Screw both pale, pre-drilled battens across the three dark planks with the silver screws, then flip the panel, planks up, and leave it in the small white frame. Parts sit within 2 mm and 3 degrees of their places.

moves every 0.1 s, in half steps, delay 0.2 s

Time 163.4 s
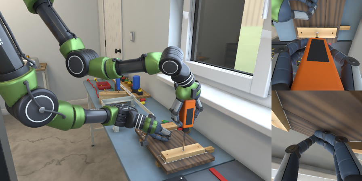C519 R533616432568565533432538563000t500495644i512503644m488505646e431551365 L545584410500600500597500526035t500527644i512474646m488475646e447536436

L493468551500492498500
L489478589502484498500
L483482619502478498500
L476484642502472498500
L470484653502470498500
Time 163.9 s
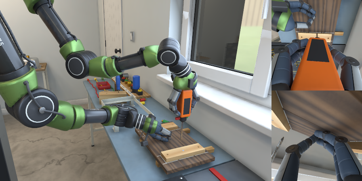C519 R533616432568565533432538563000t500495645i512503644m488505646e431551365 L543578424501600501594499534035t500527644i512474646m488474646e444539441

L465484659502470498500
L459484658502470498500
L455484657502470498500
L450482654502470498500
L448480652502470498500
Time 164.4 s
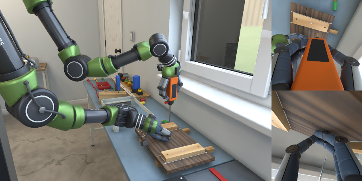C519 R533616432568565533432538563000t500495645i512503644m488505646e431551365 L536575456502600502585497553035t500527644i512474646m488474646e438543451

L446480652502470498500
L444480652502470498500
L444480652502470498500
L444478652502470498500
L444480652502470498500
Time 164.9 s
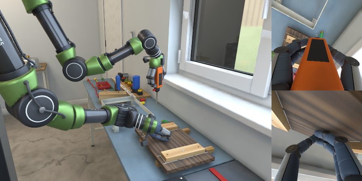C519 R532616432568565533432538563000t500495645i512503644m488505646e431551365 L524571491503600503570496572035t500527644i512474646m488474646e431547461

Ri500504502 L446482652502472498500
L446484652502472498500
L446486652502472498500
L444486652502472498500
L440490649502472500500
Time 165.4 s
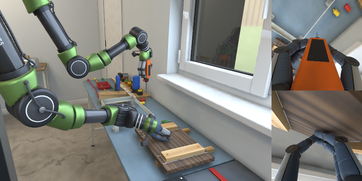C519 R532616432568565533432538563000t500495645i512503644m488505646e431551365 L512568527504600504552495586035t500527644i512474646m488474646e429546472

L436492648502472500500
L431496644500472500500
Rt500500499 L423500641500470500500
L412504635498470500500
L405508630500468500500
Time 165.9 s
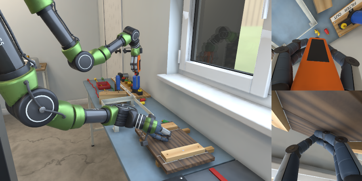C519 R532616432568565533432538563000t500495644i512503644m488505646e431551365 L496567564503600504529495596035t500527644i512474646m488474646e430541489

L394512620498468500500
Rt500501500 L385516611498466502500
L377520600498466502500
L370526588498464502500
L366532576498464502500
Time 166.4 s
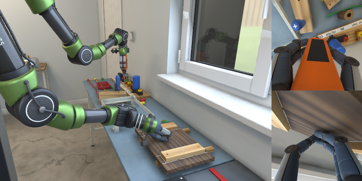C519 R532616432568565533432538563000t500494644i512503644m488505646e431551365 L472571592502600502503498600035t500527644i512474646m488474646e425536502

L366536562498466502500
L381538544498470502500
Ri500504502 L405536529500476502500
L439536514500484502500
L469534504
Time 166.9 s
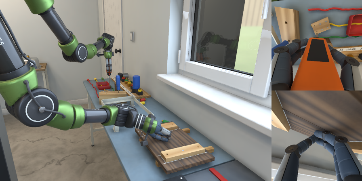C519 R532616432568565533432538563000t500494644i512503644m488505646e431551365 L446579606501600500480500598035t500527644i512474646m488474646e417535508

L488524498
R499504496
hold
hold
hold
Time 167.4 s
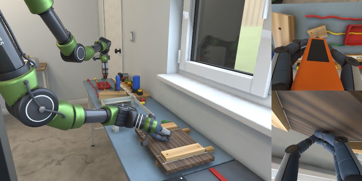C519 R532616432568565533432538563000t500494644i512503644m488505646e431551365 L440586607500600500475500597035t500527644i512474646m488474646e415535509

hold
L501494496
L501494494
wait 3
L496504497
L492512497
L493518495
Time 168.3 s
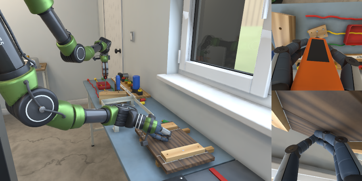C519 R532616432568565533432538563000t500494644i512503644m488505646e431551365 L440586607500600500475500597035t500527644i512474646m488474646e415535508

L496518497
L498516498
L498514498
L499512496
Ri500503502
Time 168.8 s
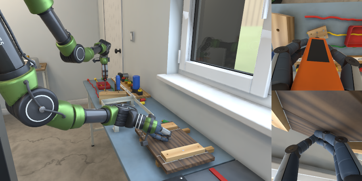C519 R532616432568565533432538563000t500494644i512503644m488505646e431550365 L439590607500600500475500597035t500527644i512474646m488474646e414535508

Rt500502500
L499506496
L499492496
Rt500501499 L499474496
L498456498
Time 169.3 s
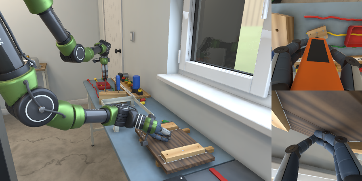C519 R532616432568565533432538563000t500495645i512503644m488505646e431550366 L439590607500600500475500597035t500527644i512474646m488474646e414535508

L498440498
L499438496
L503440494
L520446487500504498500
L542450476501510496500
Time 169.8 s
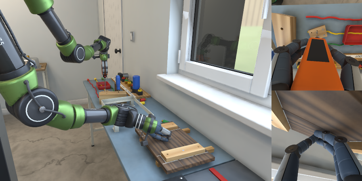C519 R532616432568565533432538563000t500494644i512502644m488505646e431551365 L439582606500600500475500597035t500527644i512474646m488474646e414535508

L571450458501518494500
L593450441501524492500
L610450425501528492500
L615452413503530490500
L615456403503530490500
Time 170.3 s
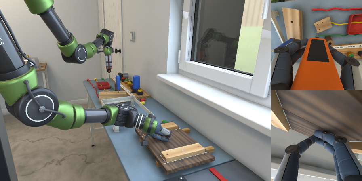C519 R532616432568565533432538563000t500494644i512502644m488505646e431551365 L453570598504600501487500599035t500527644i512474646m488474646e419537504

L612460397504530488500
L608464392506530489500
L603468387506530489500
Ri500504501 L598472381506528487500
L594472378506526487500
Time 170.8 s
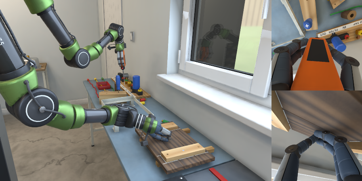C519 R533616432568565533432538563000t500494644i512502644m488505646e431551365 L480561576512599503510496599035t500527644i512474646m488474646e424541492

L589476373506526487500
Ri500504502 L583480369506524487500
L578484366504524484500
L574486363504524484500
L570488361504524486500
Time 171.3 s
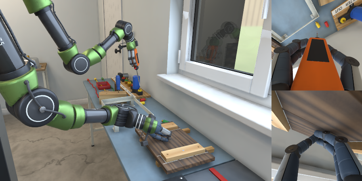C519 R533616432568565533432538563000t500495644i512503644m488505646e431551365 L501556548522597505530489595035t500527644i512474646m488474646e425546479

L567492358504522486500
L563496355502522486500
L557500355502522488500
L555502354501524490500
L552506352501524492500
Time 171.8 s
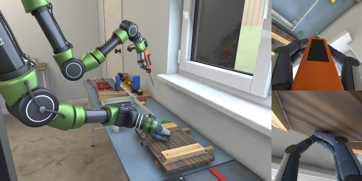C519 R533616432568565533432538563000t500495644i512503644m488505646e431551365 L516555519532595503543482588035t500527644i512474646m488474646e423549469

L548510351501526494500
L544514351500526498500
L538518350502528502500
L534520349501528504500
L528522348503528507500
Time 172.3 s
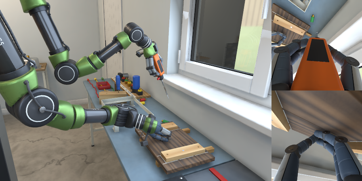C519 R533616432568565533432538563000t500495644i512503644m488505646e431550365 L528557486537593498558478578035t500527644i512474646m488474646e422550460

L524524348505530511500
Ri500504502 L516524345506530515500
L510524346506532517500
L500522344507534519500
L494520346509534521500
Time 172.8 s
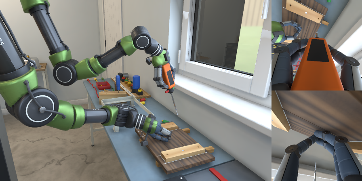C519 R533616432568565533432538563000t500495644i512503644m488505646e431550365 L535563451530595493576481562035t500527644i512474646m488474646e427548452

L485516348511536524500
L476514355512536526500
L473510377511532524500
L474510401509526520500
L481516439506518515500
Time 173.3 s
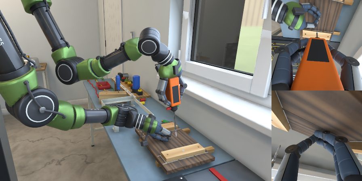C519 R533616432568565533432538563000t500495644i512503644m488505646e431551365 L532569413509600497593493535035t500527644i512474646m488474646e436543438

L488524468
L493520491
hold
hold
hold
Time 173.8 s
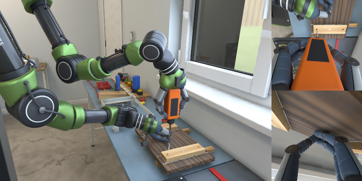C519 R533616432568565533432538563000t500495644i512503644m488505646e431551365 L529573402500600500597500525035t500527644i512474646m488474646e438541435

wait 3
L498498502
hold
hold
L498496502
hold
hold
L497500504
L495506505500502500500
